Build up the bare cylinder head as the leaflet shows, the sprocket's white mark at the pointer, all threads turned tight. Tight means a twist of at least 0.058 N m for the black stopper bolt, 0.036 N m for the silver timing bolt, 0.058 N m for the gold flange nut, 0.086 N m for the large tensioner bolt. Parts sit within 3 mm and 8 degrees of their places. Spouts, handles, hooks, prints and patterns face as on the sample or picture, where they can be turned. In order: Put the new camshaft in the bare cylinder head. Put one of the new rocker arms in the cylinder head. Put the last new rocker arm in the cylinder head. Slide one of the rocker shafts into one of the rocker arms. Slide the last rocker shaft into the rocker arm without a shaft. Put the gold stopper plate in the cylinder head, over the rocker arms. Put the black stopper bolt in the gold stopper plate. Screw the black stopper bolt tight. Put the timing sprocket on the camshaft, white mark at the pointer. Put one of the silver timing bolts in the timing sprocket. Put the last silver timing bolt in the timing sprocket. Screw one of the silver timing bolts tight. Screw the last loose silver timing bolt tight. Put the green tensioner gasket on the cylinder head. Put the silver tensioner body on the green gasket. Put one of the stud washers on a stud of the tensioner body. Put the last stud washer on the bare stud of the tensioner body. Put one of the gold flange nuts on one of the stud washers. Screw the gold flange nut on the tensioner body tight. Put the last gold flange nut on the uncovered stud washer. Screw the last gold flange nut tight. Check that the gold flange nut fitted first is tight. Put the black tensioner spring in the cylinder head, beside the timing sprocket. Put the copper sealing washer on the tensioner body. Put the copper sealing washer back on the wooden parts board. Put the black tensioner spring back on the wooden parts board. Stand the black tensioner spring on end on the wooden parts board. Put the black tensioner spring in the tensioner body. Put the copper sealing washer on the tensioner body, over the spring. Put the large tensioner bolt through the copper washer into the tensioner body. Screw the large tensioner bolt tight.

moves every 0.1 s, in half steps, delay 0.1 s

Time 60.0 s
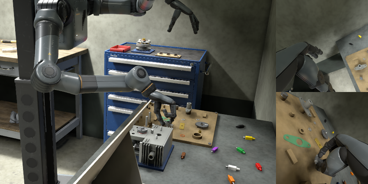C519 R537633527513595471599488506005t517531623i525561624m506544575r487540566e424583504 L555548595500600500400500509096t517513622i529394623m506393625r482393621e502529680

Ri500496500
Rt500503500i500496500
Ri500496500
Rt500501500
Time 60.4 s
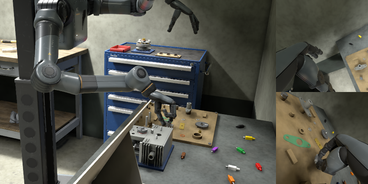C519 R537633527513595471599488506000t517535623i524557625m506544575r487540566e424583504 L555548595500600500400500509096t517513622i529394623m506393625r482393621e502529680

Rt501504499i500495498m500500499
Rt501511496i499490495m500500497r500500497
Rt502516494i499485493
Ri499487494m500500497r500500497
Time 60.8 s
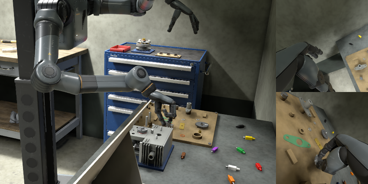C519 R537633527513595471599488506000t517536623i524555624m506544573r487540566e424583504 L555548595500600500400500509096t517513622i529394623m506393625r482393621e502529680

R500496500i499486494m500500497r500500497
R500492500m500500497r500500497
R500484500m500500497r500500497
R499478502m500500497r500500497
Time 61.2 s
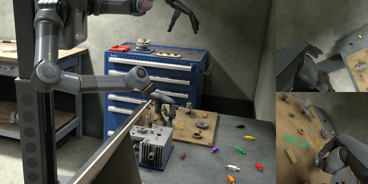C519 R537632527513595471599488506000t515538622i524555624m506544569r487540561e424583504 L555548595500600500400500509096t517513622i529394623m506393625r482393621e502529680

R499478502
R500484500t505513495m500500497r500501498
R500490500
hold
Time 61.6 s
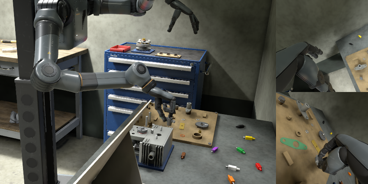C519 R537628527513595471599488506000t515538622i524555624m506544566r487541558e424582503 L555548595500600500400500509096t517513622i529394623m506393625r482393621e502529680

Rm500501498r500501499
hold
R498498499
R498488499500502500500
R497474498501506498500
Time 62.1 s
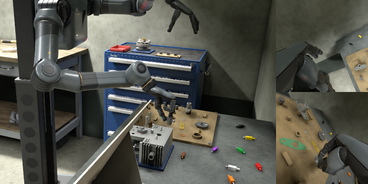C519 R537628527513595471599488506000t516538622i524555624m506545563r487542557e424582502 L555548595500600500400500509096t517513622i529394623m506393625r482393621e502529680

R489450492501510496500
R475434483500514493500
R460430470501518491500
R445438456503522490500e443480480
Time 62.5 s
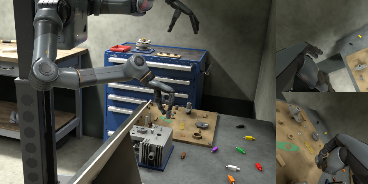C519 R535618525514595471599485499000t516538622i524555624m506545563r487542557e422581501 L555548595500600500400500509096t517513622i529394623m506393625r482393621e502529680

R434456448501522488500
R427470441500522490500
R423484439500522490500
R422492437500522490500
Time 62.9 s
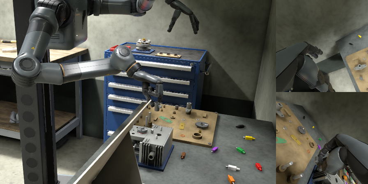C519 R521608514517594470596477483000t516538622i524555624m506545563r487542557e407577498 L555548595500600500400500509096t517513622i529394623m506393625r482393621e502529680

R425504440497522490500
R427516441497522490500
R435538449497522490500e424498542
R448556459497522490500e444512548
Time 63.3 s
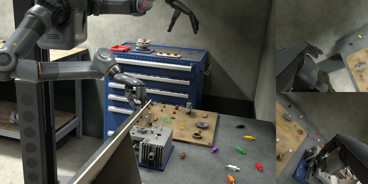C519 R505608501519592466590470468000t516538622i524555624m506545563r487542557e386574503 L555548595500600500400500509096t517513622i529394623m506393625r482393621e502529680

R467566474497518493500t506514496r500501499e469526547
R482568487499514494500e486530541
R493550495498508496500
R498526499
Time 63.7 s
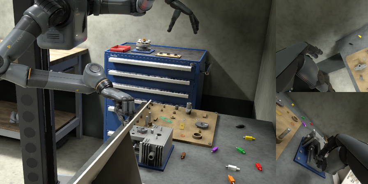C519 R497621494519591462583464457000t517537623i524555624m506545563r486543556e378578512 L555548595500600500400500509096t517513622i529394623m506393625r482393621e502529680

R500510500
hold
hold
hold
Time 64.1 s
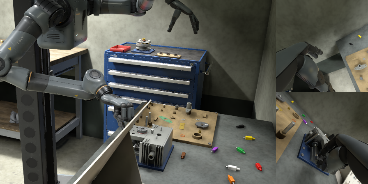C519 R497625494520590461582463456000t517537623i524555624m506545563r486543556e378579514 L555548595500600500400500509096t517513622i529394623m506393625r482393621e502529680

R500498500497494498500
R500500500494486498500
R504502498494488498500
R511504495497494498500
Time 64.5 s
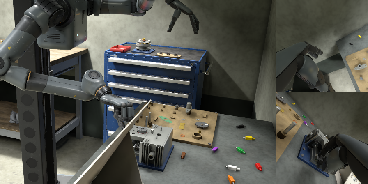C519 R497625494522589461584462461000t517537623i524555624m506545563r486543556e377578514 L555548595500600500400500509096t517513622i529394623m506393625r482393621e502529680

R512504496
R510506497500498500500
R506508499
R503508500t503515494
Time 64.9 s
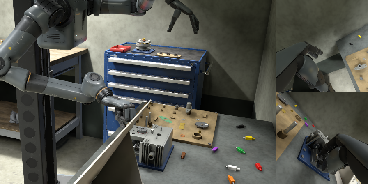C519 R499626493524588460585461464000t517537623i524555624m506545563r486543556e378579513 L555548595500600500400500509096t517513622i529394623m506393625r482393621e502529680

R502504501502500501500
R503500500502500504500
R504498498503500510500
R506498499504500515500
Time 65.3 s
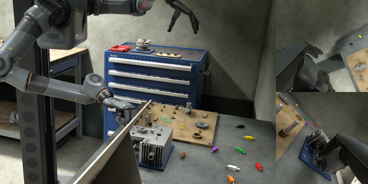C519 R500627493523589461585462464000t517538623i524555624m506545563r486543556e380579513 L555548595500600500400500509096t517513622i529394623m506393625r482393621e502529680

R508496499504500515500
R508496499504500512500
R507496497503500510500
R507498497501500508500
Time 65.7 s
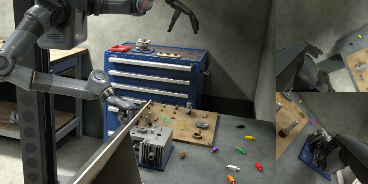C519 R501627493514592463589472463000t516538623i524555624m506545563r486543556e384577507 L555548595500600500400500509096t517513622i529394623m506393625r482393621e502529680

hold
R502498501
hold
hold
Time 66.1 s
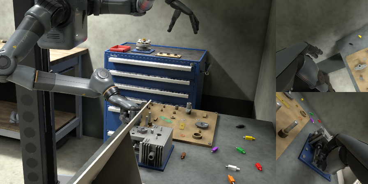C519 R502627493511593464590475463000t516538623i524555624m506545563r486543556e386576506 L555548595500600500400500509096t517513622i529394623m506393625r482393621e502529680

R503500500
R506500499498498496500
R510498497496498495500
R510498497495498494500
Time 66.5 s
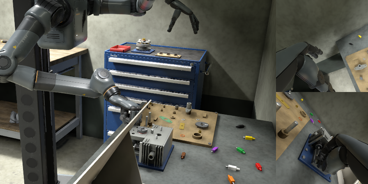C519 R502627492512592464590474464000t516538623i524555624m506545563r486543556e386577506 L555548595500600500400500509096t517513622i529394623m506393625r482393621e502529680

R512498496493502490500e504510508
R512500496492506487500e504518515
R514500498494510488500
R514498498495514489500
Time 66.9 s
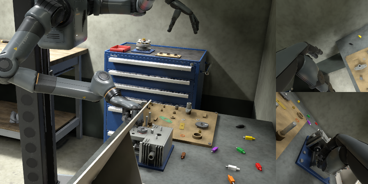C519 R505627491517590459587467464000t516538622i524555624m506545563r486543556e387579508 L555548595500600500400500509096t517513622i529394623m506393625r482393621e502529680

R512498496496514492500
R508498496497510493500
R504498498500506497500
hold
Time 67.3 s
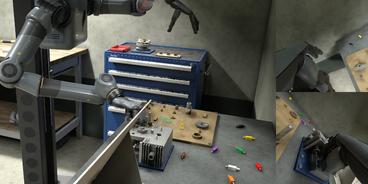C519 R507627491519587455581461457000t516538622i524555624m506545563r486543556e389584512 L555548595500600500400500509096t517513622i529394623m506393625r482393621e502529680

hold
Rt504511497i499489496
Rt501504499i499496499
Rt500499500i500501500
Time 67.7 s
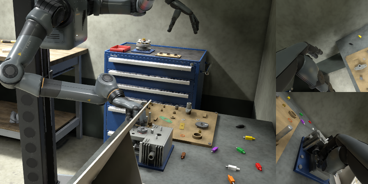C519 R507627491518587455581461456000t516537623i524555625m506545563r486543556e390585512 L555548595500600500400500509096t517513622i529394623m506393625r482393621e502529680

R500500500t500499500
Rt500499500i500501500
hold
Ri500500499
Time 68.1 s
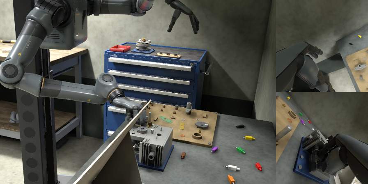C519 R507626490518587455581460456000t516535623i524557625m506545563r486543556e390585512 L555548595500600500400500509096t517513622i529394623m506393625r482393621e502529680

R499496502
R499490504t500500499
R500480507i500499500
R499472512
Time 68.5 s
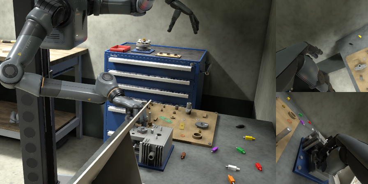C519 R507625491518587455581460456000t516535622i524558624m506545563r486543556e390585512 L555548595500600500400500509096t517513622i529394623m506393625r482393621e502529680

R498460516t500500501i500501500m500499503r500499503
R498454520t500499501i500502500m500499507r500499505
R499458519t500498501i500502501m500498507r500499505
R498468513t501498501m500500506r500499505
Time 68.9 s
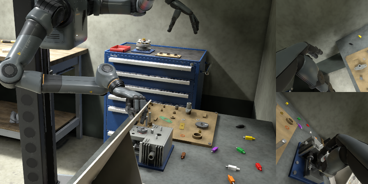C519 R507617495518587455581460456000t516535623i525558624m506544568r487542560e390584512 L555548595500600500400500509096t517513622i529394623m506393625r482393621e502529680

R500482507m500500505r500499505
Rm500501504r500499504
Rr500499503
Ri500501500
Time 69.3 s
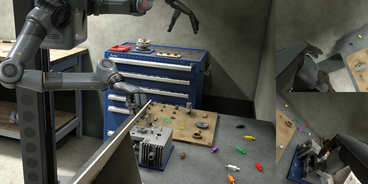C519 R507613496518587455581461456002t517533624i525559625m506544574r487541566e390584512 L555548595500600500400500509096t517513622i529394623m506393625r482393621e502529680

hold
Rt500495501i501507502m500500504
Rt499482502i502522503m500505522
Rt500466501i503536501m500529543
Rt500462497i504536496m500552542
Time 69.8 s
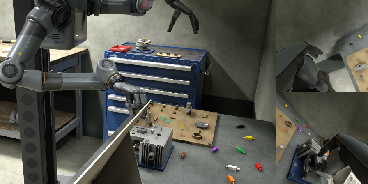C519 R507614496518587455581461456013t517527625i525569627m506544583r487540567e390584512 L555548595500600500400500509096t517513622i529394623m506393625r482393621e502529680

Rt501472496i502524495m500554524
Rm500536506
Rm500516500
hold
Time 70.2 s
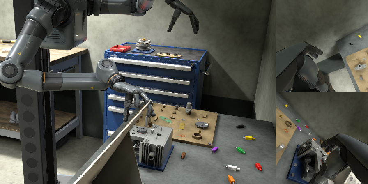C519 R507614496518587455581461456096t517489622i529604624m506601625r487540567e390584512 L555548595500600500400500509096t517513622i529394623m506393625r482393621e502529680

R500498500
R500492503502498501500
R503484510505494503500t500508502i500497501m500498500e503488485
R511478530513484506500t500514502i499492502m500492500e507482476
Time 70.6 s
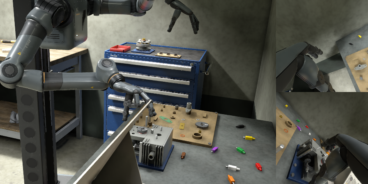C519 R507613496518588455581461456096t517487622i529606623m506607625r487540567e390584511 L555548595500600500400500509096t517513622i529394623m506393625r482393621e502529680

R519476550519474511500t500516501i499489501m500489500
R526482570526464516500t500512500i499488500m500489500
R531492581528458520500t500510500i499490500m500489500
R534504587528456522500t499512500i499489500m500488500
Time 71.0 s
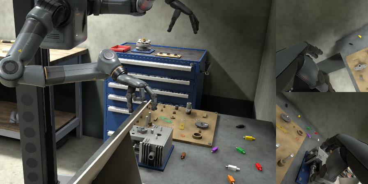C519 R511609506518594470590473467074t517504624i528594625m506596625r487540567e394580506 L555548595500600500400500509096t517513622i529394623m506393625r482393621e502529680

R533514585527458524500t500515500i499489500m500488500
R529528570524462525500t500513500i499490500m500488500
R522538555519468521500t500509500i499489500m500488500
R513534534512480514500t500508500i499488500m500488500
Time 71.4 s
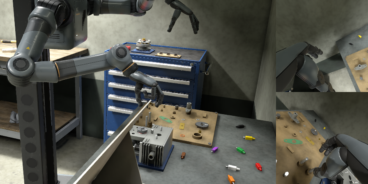C519 R518612524506600493600493493044t517520624i527580625m506581625r487540567e406577499 L555548595500600500400500509096t517513622i529394623m506393625r482393621e502529680

R507524515508490506500t500507500i499487500m500487500
Rt500503499i500497499m500498499
R500502500i500497500m500498500
R500500500500500500500t500500499i500497499m500498499
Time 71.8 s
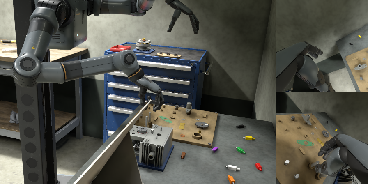C519 R519618529500600500600500504022t517528624i525567625m506567625r487540567e410577498 L555548595500600500400500509096t517513622i529394623m506393625r482393621e502528680

R500500500t500506499i499493499m500494499r500500498
Rt500502501i500498500m500497500r500501500
Rt500503500i500498500m500499500
Rt500499501i500502501m500500501r500500501
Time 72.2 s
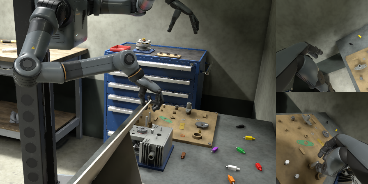C519 R519618529500600500600500504016t517531623i525562624m506564624r487540566e410577498 L555548595500600500400500509096t517513622i529394623m506393625r482393621e502529680

R500504500i500501500
R500510500
R500518500
R498522499
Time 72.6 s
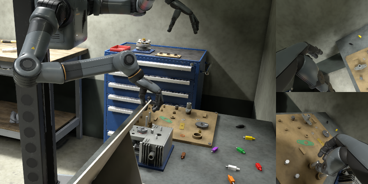C519 R519619529500600500600500504017t517530624i525564624m506564625r487540567e410577498 L555548595500600500400500509096t517513622i529394623m506393625r482393621e502529680

R500520500
R499512502
hold
R500502500
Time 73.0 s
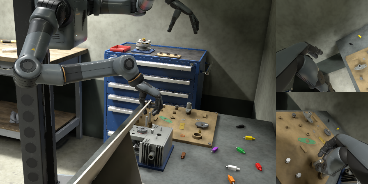C519 R519622529500600500600500504018t517530624i525564624m506564625r487540567e410579499 L555548595500600500400500509096t517513622i529394623m506393625r482393621e502529680

Rt500504500i500498500m500497500
Rt500506500i500496500m500494500
Rt500506500i500496500
Rt500506499i500496500m500494499
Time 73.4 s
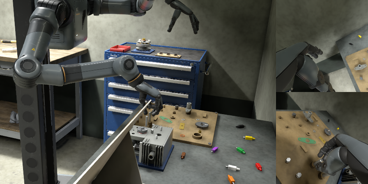C519 R519623529500600500600500504012t517533624i525562624m506561625r487540567e410579499 L555548595500600500400500509096t517513622i529394623m506393625r482393621e502529680

Rt500505499i500496500m500494499
Rt500505500i500495500m500495500
Rt500499500i500499500m500501500
Rt500503498i500499499m500500499
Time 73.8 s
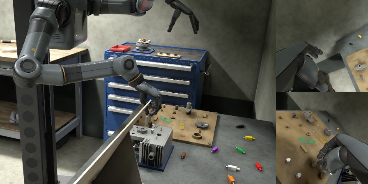C519 R519623529500600500600500504002t517538624i524558625m506555625r487540567e410579499 L555548595500600500400500509096t517513622i529394623m506393625r482393621e502529680

Rt501508497i500497498m500498498r500500497
Rt501511496i500495498m500495498
R500498500t501509497r500500497
R500496500r500500497e503492492
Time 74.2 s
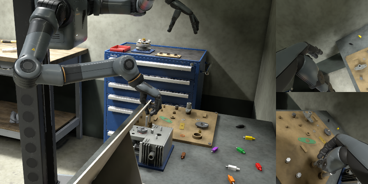C519 R519623529500600500600500504000t517539623i524558624m506554624r487540564e410579499 L555548595500600500400500509096t517513622i529394623m506393625r482393621e502529680

R500490500r500500497e503492492
R500480500i500494498m500498499r500500497
R500472500r500500497
R499472502
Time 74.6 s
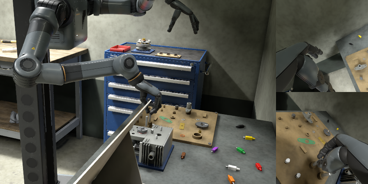C519 R519621529500600500600500504000t517540623i524558624m506553624r487540561e410577498 L555548595500600500400500509096t517513622i529394623m506393625r482393621e502529680

R499478502r500501498
R500488500
R500496500
Rr500501499
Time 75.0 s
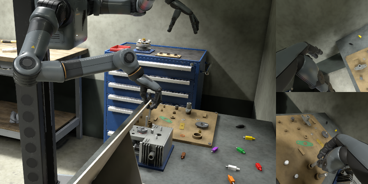C519 R519616529500600500600500504000t517540622i524558624m506553624r487541558e410576497 L555548595500600500400500509096t517513622i529394623m506393625r482393621e502529680

hold
R500498500
R498488499500498500500
R497474493500496500500
R493456478500490500500
